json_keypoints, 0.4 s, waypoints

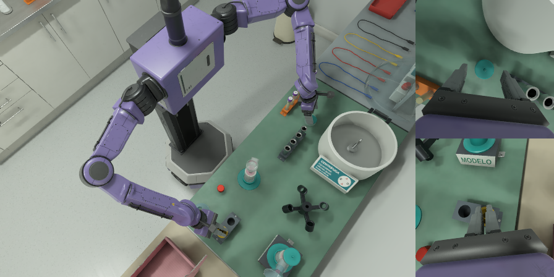R 556 -379 57, 64 23 -73, 34 -94 1, 11. L 546 292 67, 36 11 -93, 30 -95 0, 76. Base. Camera 645 -454 1202, -32 28 -91, 76 65 -7
{"right": {"points": [478.6, -407.0, 144.4, 550.4, -364.8, 56.6, 561.0, -393.8, 56.8]}, "left": {"points": [503.1, 279.1, 178.1, 560.8, 246.7, 67.1, 531.7, 338.1, 66.7]}, "base": [0.0, 0.0, 0.000]}

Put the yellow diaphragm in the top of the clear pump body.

{"right": {"points": [478.2, -405.4, 165.0, 550.4, -364.3, 77.2, 560.3, -391.5, 77.4]}, "left": {"points": [503.0, 279.4, 178.0, 560.8, 246.8, 67.1, 531.8, 338.2, 66.6]}}
